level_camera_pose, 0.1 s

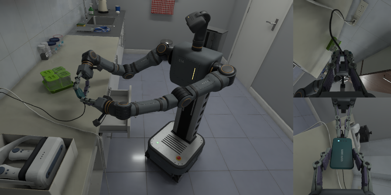R -310 535 742, -1 40 -91, -37 -85 -37, 61. L -269 548 671, -86 18 47, -38 -85 -36, 11. Camera 1537, 4 60 80, 100 -6 0
R423634436499540409463415463061 L433637418414518547462415464011

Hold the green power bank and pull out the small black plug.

R423634435499540408463415463052 L433637417414518547462415464000
